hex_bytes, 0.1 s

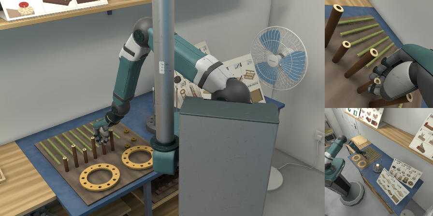R -275 838 1217, 0 100 0, -80 0 60, 7, tips 15 36 124, 24 56 126, 6 59 125. Base. Camera 1764, -1 48 88, 100 2 0

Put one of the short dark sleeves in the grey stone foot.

8018017D5800800800FFF800800800800800800800800800800800800
